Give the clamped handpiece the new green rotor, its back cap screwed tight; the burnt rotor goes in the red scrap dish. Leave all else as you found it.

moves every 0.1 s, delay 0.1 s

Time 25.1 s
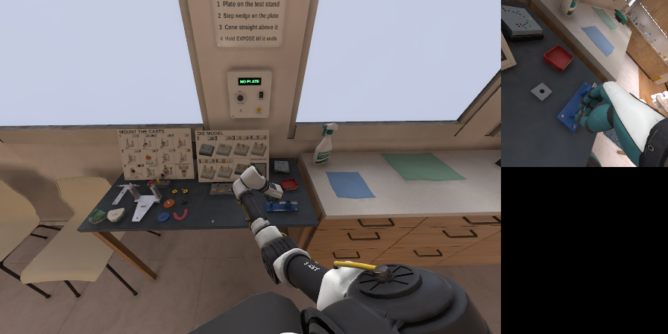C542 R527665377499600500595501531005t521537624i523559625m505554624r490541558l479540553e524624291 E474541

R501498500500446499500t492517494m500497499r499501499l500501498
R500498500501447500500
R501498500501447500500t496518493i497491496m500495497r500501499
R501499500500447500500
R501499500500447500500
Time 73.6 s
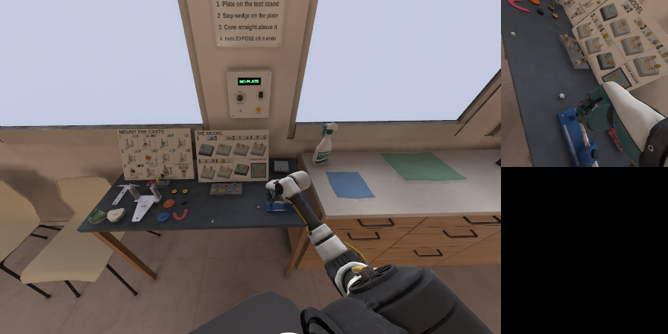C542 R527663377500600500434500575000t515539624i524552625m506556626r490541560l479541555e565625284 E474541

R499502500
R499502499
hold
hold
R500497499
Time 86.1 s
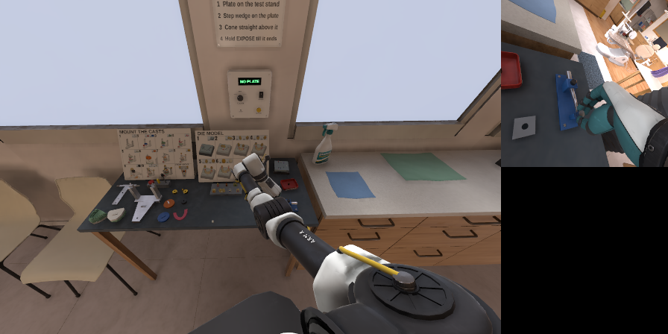C542 R527664377500600500583500444008t515534624i524558626m506556626r490542559l479540553e517603313 E474541

R499499500500494500500t500499500i500501500m500501500
R499499499500488500500t500497500i499503500m500503500
R499499499500473500500t500496500i499504500m500504500
R500499499500459500500t500498500m500503500
R500499498501451500500t500501500
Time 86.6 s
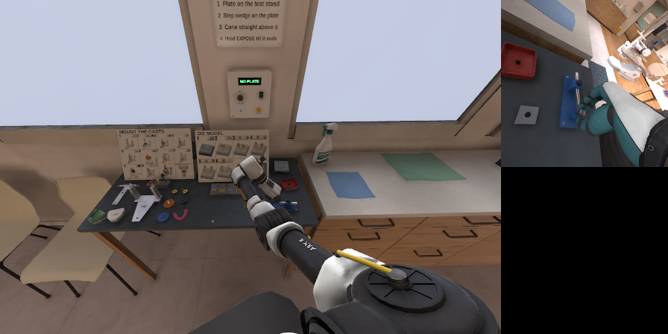C542 R527664377500600500595500470016t515530624i523561626m506560626r490542559l479540553e517609308 E474541

R500499497501448500500
R500499497500447500500
R500498498500447499500i500502500m500502500r500500501l500500501
R500498498501447499500i500501499r500499503l500500502
R500499498501447500500t500499500r500498503
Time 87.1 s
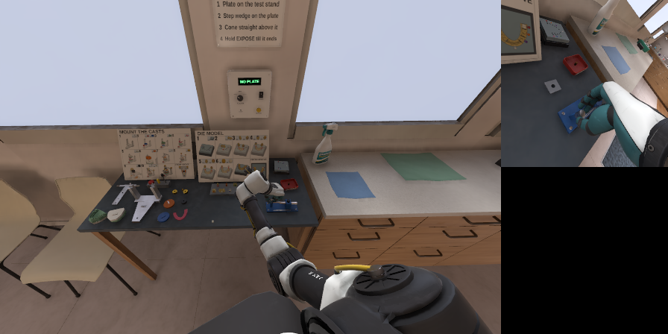C542 R527664377500600500579500561016t515532624i523563626m506562626r490541559l478540554e526627287 E474541

R500499498500447500500m500501499r500498503l500500502
R500498499500447500500m500500499r500499503
R500498499500447501500l500500502
R500499499500447501500i500499500r500500502
R500499499500446501500l500500502
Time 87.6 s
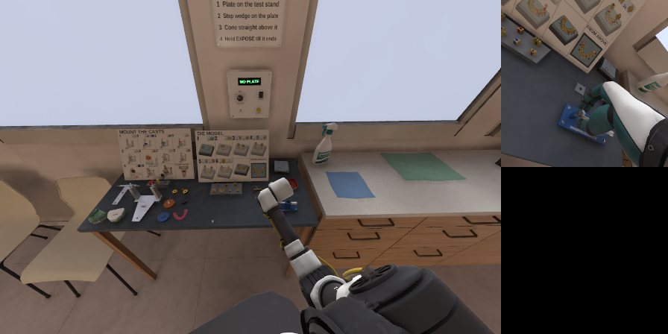C542 R527664377501600500494500600017t515531624i523563625m506563625r490539564l478540557e548632277 E474541

R499499500499447501500r500501501
R499498500499449501500r500501501
R500498500499451501500l501499501
R500498500499451501500
R500498500499450501500
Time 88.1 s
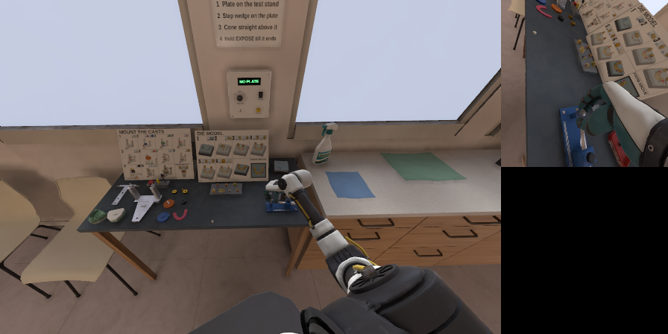C542 R527665377502600501416501554017t515531624i523562625m506563625r490540566l479540559e566623287 E474541

R499498500499448501500
R500498500499448501500
R499497500499452501500
R498496499499458500500
R498497498499463499500
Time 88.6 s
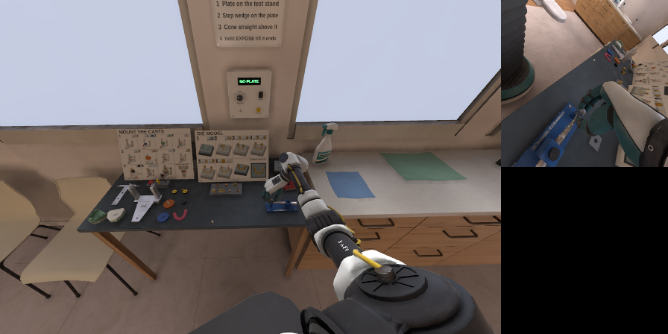C542 R527665377500600502406500467017t515531624i523563626m506563625r490540566l479539559e554611307 E474541

R499497497499472500500
R499496497498485500500
hold
hold
hold
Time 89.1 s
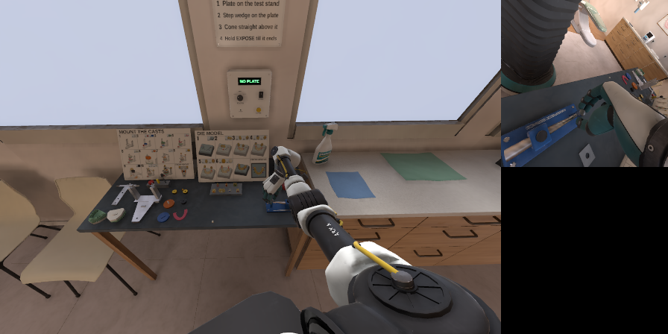C542 R527665377500600500422500438017t515531624i523563626m506563625r490540566l479539559e542600318 E474541

hold
R499497497500501500500t500504500i500495500m500496500
R498497497500502500500
R499498497500506500500t500505500i500494500m500495500
R500498498501512500500t500499500i500499500m500495500
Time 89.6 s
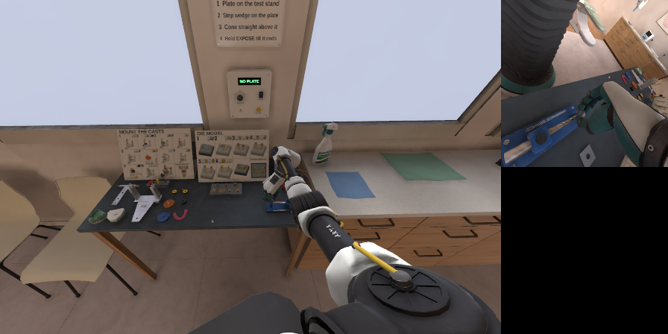C542 R527664377500600500420500440011t515533625i523559626m506559625r490540566l479539559e542601318 E474541

R501499498501524499500m500495500
R501499498500536500500t501505499i500496499m500499499
R501499498500544500500t501509498i499494498m500498498r500500498l500500498
R501499498500550500500r500500497
R500498498501552501500t501506498m499496498l501500497
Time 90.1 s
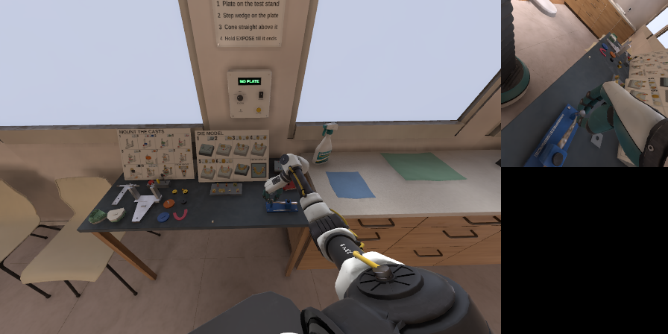C542 R527665377501600500400501494009t514534624i524558626m507559625r490540565l479539558e557613305 E474541

R499498498501552501500r500500497
R499499498501552500500r500500497l500500498
R499498498501551500500r500500497l500500498
R499498499501551500500
R499499499501552500500r500501498l500501498
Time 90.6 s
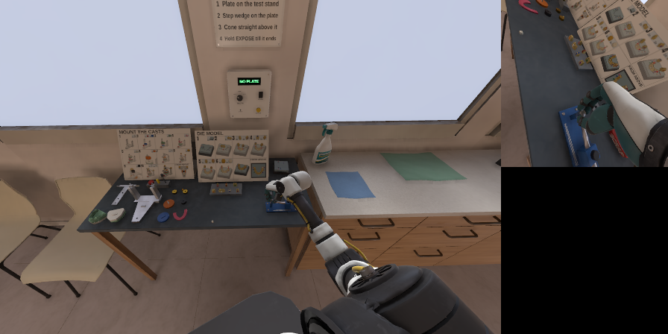C542 R527664377500600500436500577008t514535624i524558626m506559625r490540560l479539555e566624285 E474541

R499498499501554500500
R499498499500554499500
R499499499500554499500r499501499
R499498499500554499500
R499498499500554499500
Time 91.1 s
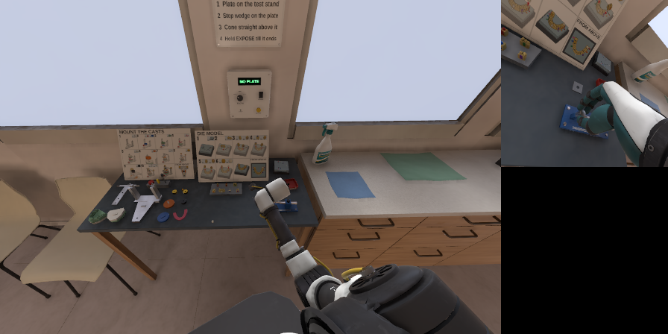C542 R527665377499600500527500596008t514535624i524558626m506558625r490541558l479540553e545632277 E474541

R499498499500555498500
R499498499499553498500
R499498499499553499500
R499498499500554499500
R499498499500554499500
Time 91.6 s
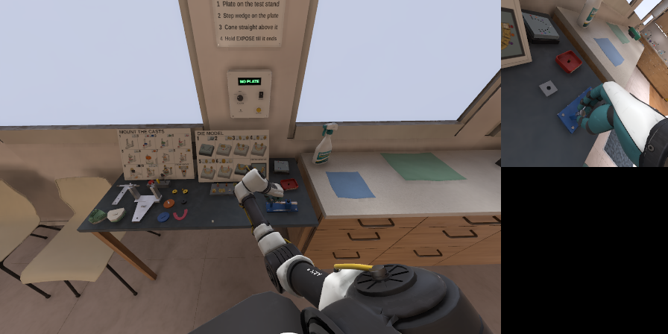C542 R527665377499600500595501531008t514534624i524558626m506558625r490542558l478540553e525625289 E474541

R499498499500552500500
R500498498500549500500
R500497498499545500500
R500497498499528500500m501498500l500501500
hold
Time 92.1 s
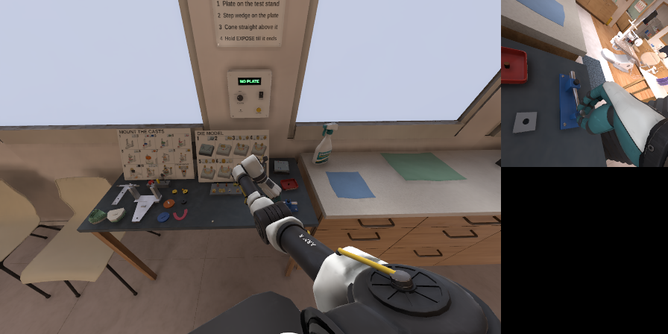C542 R527665377500600500584500446008t514534624i524558626m506558625r490542558l478540553e517605311 E474541

hold
hold
R499498498501499500500t501505499i499496499
R499498499501497500500t500502500i500499500m500499500
R499498499500493500500t500499500i500501500m500501500
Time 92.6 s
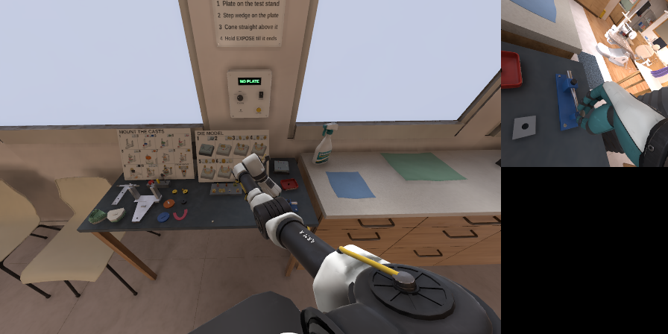C542 R527665377500600500583500444009t514534624i524558626m507558626r490542558l478541553e517603313 E474541

R499498499500488500500t500497500i500503500m500504500
R499498499500474500500i500503500
R499498498500460500500
R499499497500451500500t500500499
R500499497501448500500t500501500i500502500m500502500r500500501l500499501
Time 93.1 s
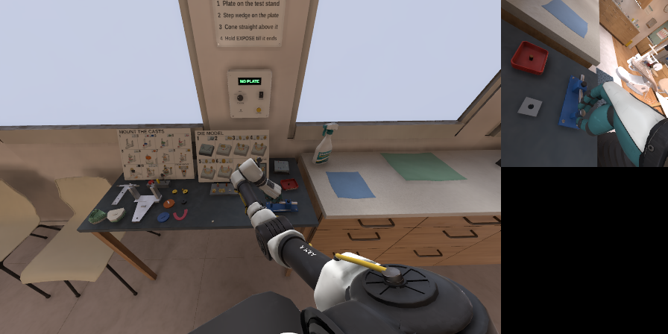C542 R527665377500600500599500487016t514531624i524561626m507562626r490542558l478541553e518613303 E474541

R501498498501447500500m500501500r500500502
R500498498500447499500l500500502
R500498499500447499500t500499500r500498503l500500503
R500499499501447500500r500498503
R500499499501446501500t501499500r500498503
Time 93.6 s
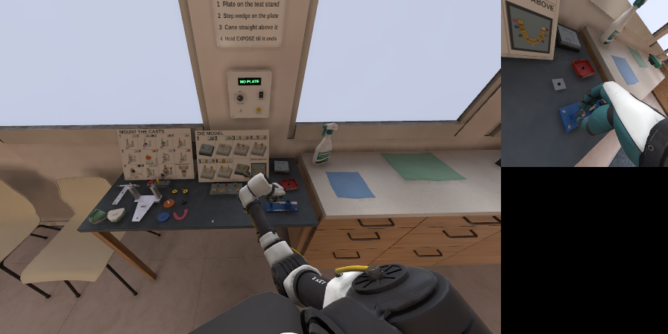C542 R527664377500600499567500574017t514531624i524563626m507563626r490540561l478541556e529629283 E474541

R501499498500446500500r500500502l501500502
R500498499500447500500r500500502
R500498499500447501500
R500498500500447501500r500500502l500499501
R500499500500447501500
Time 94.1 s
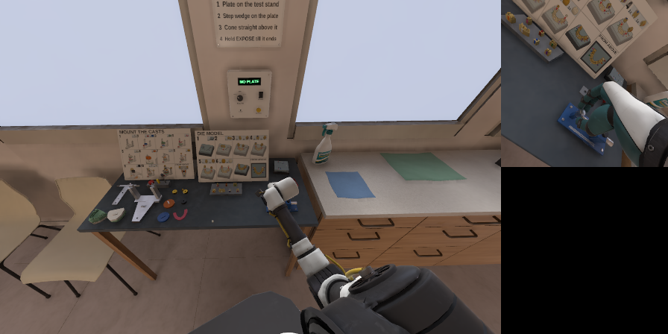C542 R527665377501600500474500597017t515531624i524563626m507563626r490539565l478540558e553631277 E474541

R499499500499448501500r500501501
R499498500499448501500l501500501
R500497500499449501500
R500497500499449501500
R500497500499448501500
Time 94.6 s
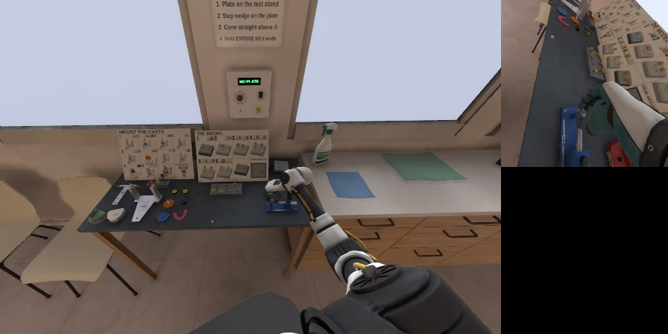C542 R527665377502600501407501536017t515531624i524563626m507563626r490540566l479540559e566621291 E474541

R499498501499448501500l500499500
R499497500499452501500
R498497499499459500500
R499497498499464499500
R499496497498473500500
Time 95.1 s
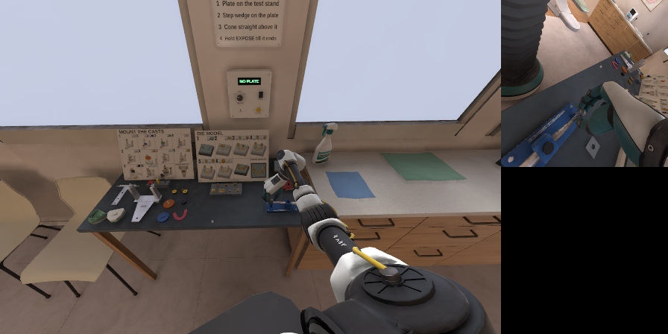C542 R527665377500600502411501454017t515531624i524563626m507563626r490540566l479539559e550608311 E474541

R499496497498486500500
hold
hold
hold
R499497498
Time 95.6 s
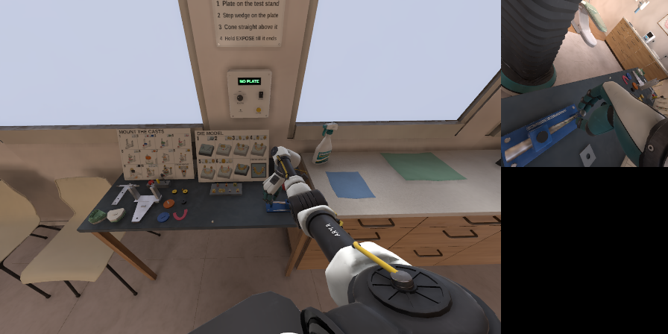C542 R527665377500600500422500438017t515531624i524563626m507563626r490540566l479539559e542600318 E474541

hold
R498497498
hold
hold
hold
R500498497501501500500t500504500i500493499m500494499
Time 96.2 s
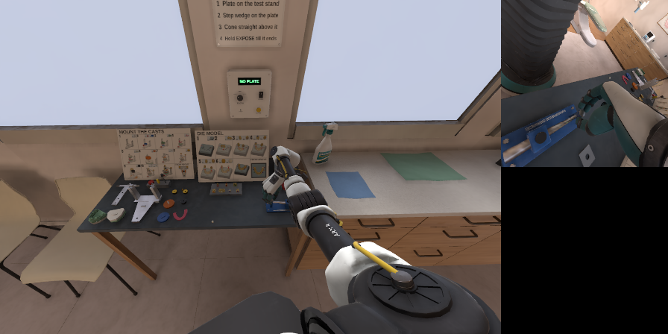C542 R527664377500600500421500438017t515531624i524563626m507563626r490540566l479539559e542600318 E474541

R500498497501502500500
R500498497500506500500t500504500i500494500m500494500
R500498498500512500500t500501500i500499500m499500500
R500498499500524500500t500505499i499498499m499498499r500500499
R501499498501536500500t501507498r500500497l501500497
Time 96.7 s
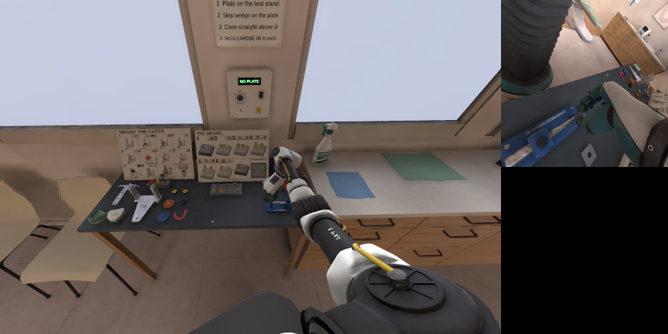C542 R527664377500600500416500446010t515533625i524558626m507558626r490540566l479539559e545604315 E474541

R500498498501544500500t501508498i499496499m500496499
R500498498500549501500i499495499r500500497
R499498498500552501500t501505498r500500497l501500497
R499498498501552501500m500496498
R499499498501551500500r500500497l500501498
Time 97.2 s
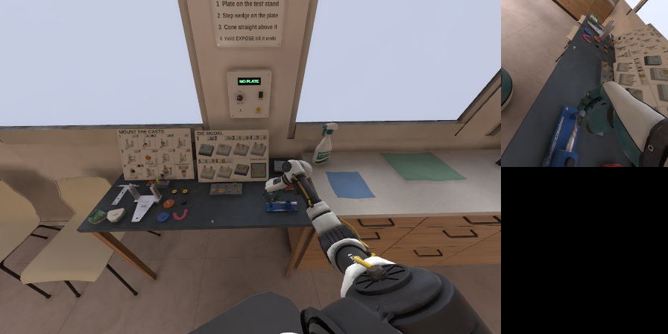C542 R527664377501600500403501523008t515535624i524558626m506558626r490540562l479539556e564618296 E474541

R499499498501550500500
R499498498501551500500
R499498498501553500500t502506499r500501499l500501499
R499499498500554500500
R499499498500554499500
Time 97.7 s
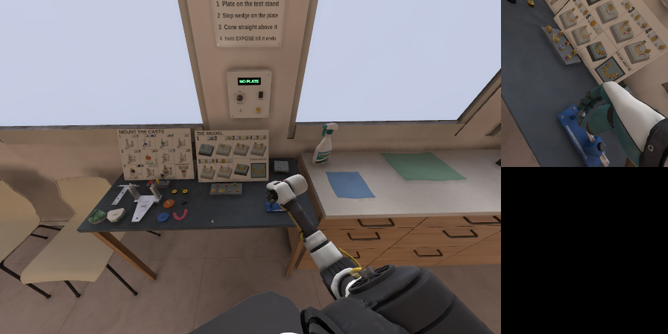C542 R527664377499600500461500592008t515535624i524558626m506559626r490540559l479540554e560629279 E474541

R499499499500553499500t501505499i499495498r500501499
R499499499500553499500
R499499499500554499500
R499498499499554498500
R499498499499554498500
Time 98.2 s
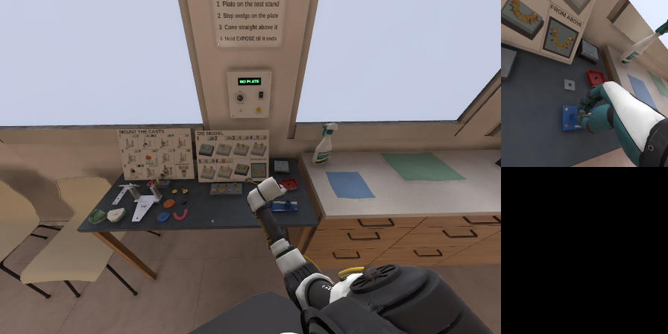C542 R527665377498600501554500584008t515535624i524558626m506558625r490541558l479541553e535631279 E474541

R499498499499553499500
R499498499500553499500
R499498499500553499500
R499498498500552500500
R499497498500550500500
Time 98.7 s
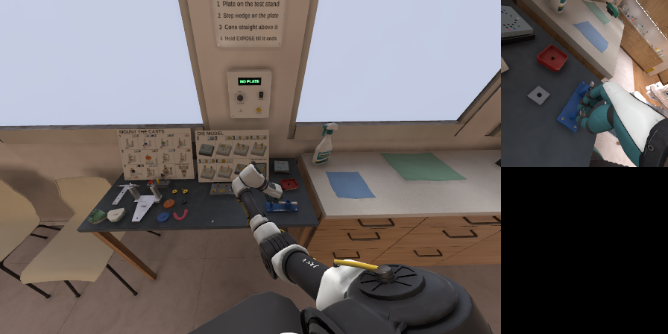C542 R527665377500600501600500502008t515534624i524557625m506558625r490542558l479541553e520619298 E474541

R499497498500545500500
R499497498500527500500
hold
hold
R500498498500500500500
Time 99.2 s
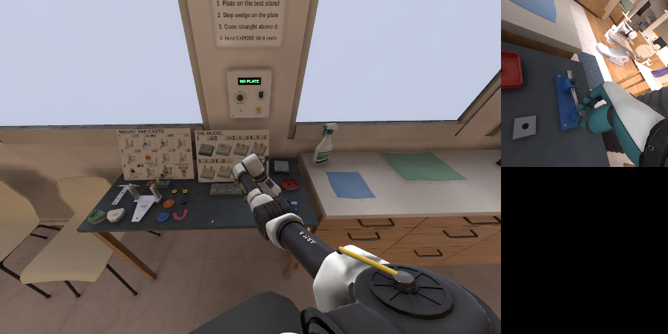C542 R527665376500600501582500443008t515534624i524557625m506558625r490542558l479541553e517603312 E474541

hold
hold
R499497498500499500500t500505499i499496499m500499500
R499497498500497500500t500502500i500499500
R499497497500493500500t500499500i500501500m500501500
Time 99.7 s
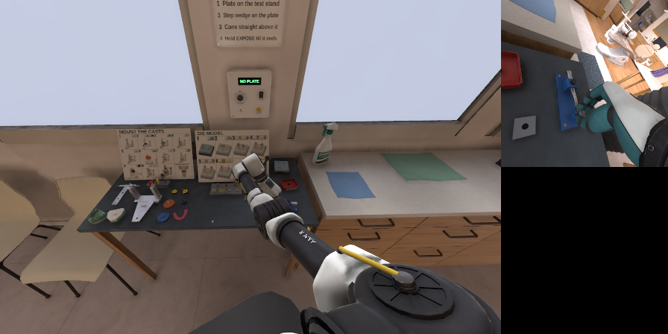C542 R527664377500600500583500444009t515534625i524558626m506558625r490542558l479541553e517603312 E474541

R499498498500488500500t500497500i500503500m500503500
R499498498500473500500t500496499i500503499m500504499
R499498498500458500500t500497500
R500499497500449500500t500499500
R500499498501447500500i500501500
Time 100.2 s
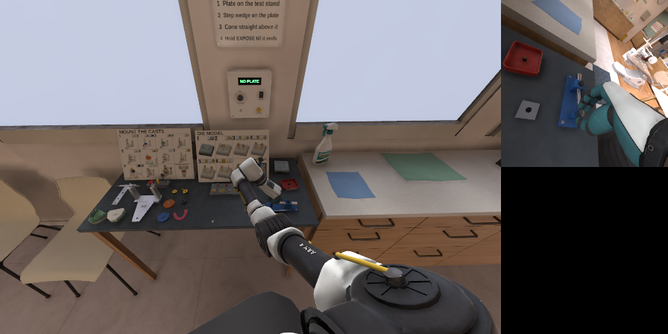C542 R527664376500600500598500479016t516530624i525561625m506561625r490542558l479541553e519614303 E474541

R500499498501447500500
R500498499501447500500
R500498499501446499500
R500499499501447499500
R500499499500447500500i499500500r500499503l500500502
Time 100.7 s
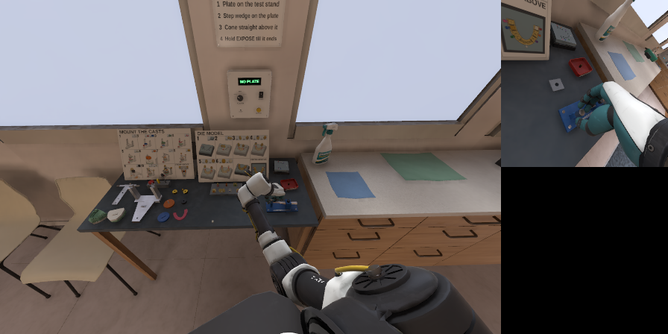C542 R527664377500600500572500570017t516530625i525563625m506562625r490542558l479541553e530630282 E474541

R501498499500447500500r500498503l500500503
R500498499500447501500m500501501r500498503
R500499499500447501500r500500502
R500499500500447501500r500500502l500500502
R499498500500447501500r500500502
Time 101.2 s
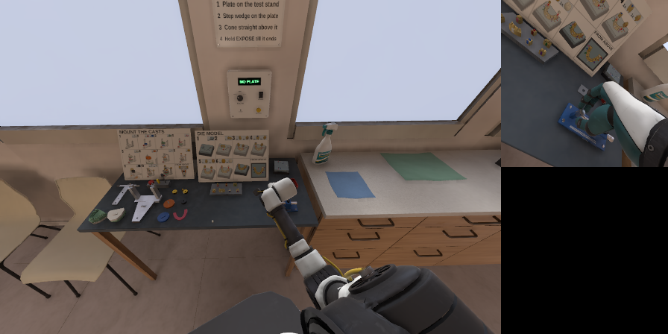C542 R527664376501600500483500599018t516530625i524563625m506563625r490540562l478541556e553631277 E474541

R499498500500449501500r500500502
R500498500499450501500l500499501
R500498500499451501500t499501500r500501501
R500498501499450501500r500500501
R500498501499449501500l501499501
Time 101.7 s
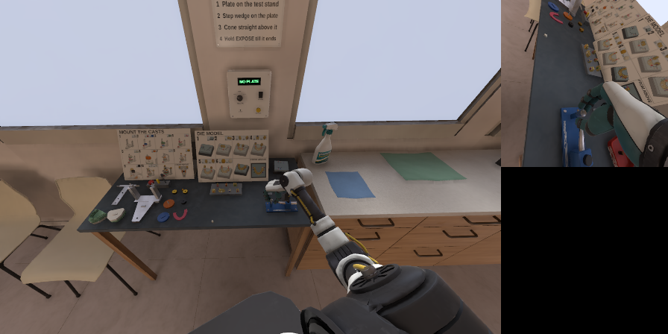C542 R527665376501600501410501544018t515530625i524563625m506563626r490540564l478540558e567621290 E474541

R499497501499448500500r500500501
R498497500499452500500
R498497499499458500500
R499497498499463500500
R499496497499473500500
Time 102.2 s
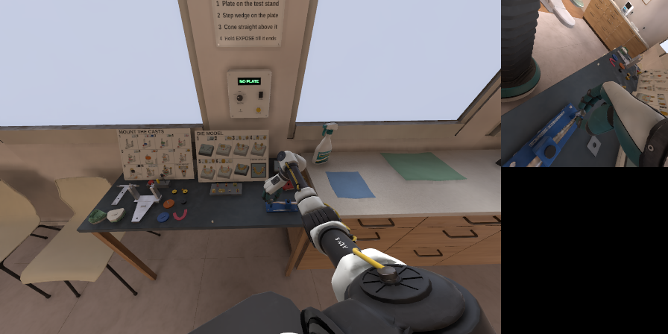C542 R527665377500600502409501459017t515531625i524563625m506563626r490540566l479539559e550608311 E474541

hold
R500497497499497499500
hold
hold
Rt500502500i500499500m500498500
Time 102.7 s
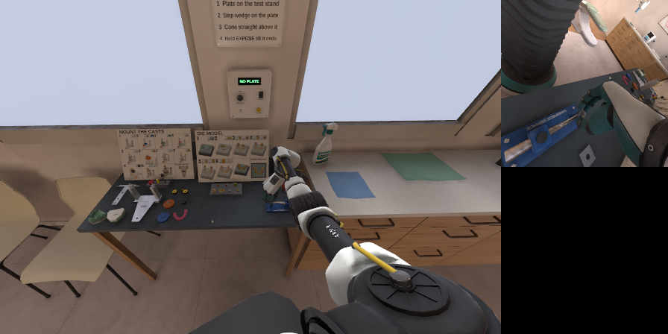C542 R527665377500600500422500438017t515531625i524563625m506563626r490540566l479539559e542601318 E474541

R499497499500501500500t500506500i500495500m500494500
R499497499500503500500
R499498498500506500500t500501500i500495500m500494500
R500498497500512500500t500503499i500499500m500498499
R500499498500524500500t501508498i499498499m500497498r500500499
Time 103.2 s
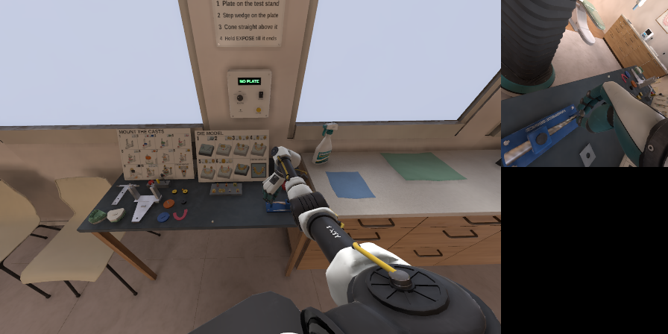C542 R527665377500600500419500441010t515533625i524559626m506558626r490540566l479539559e543602317 E474541

R501499498500536500500t501511497i499498499r500500497l500500498
R500498498501544500500i499497499
R500498497501549501500t501508498i499496499m500496499r500500497l501500497
R499498497500552501500m500495498r500500497
R499498498500552501500l501501498
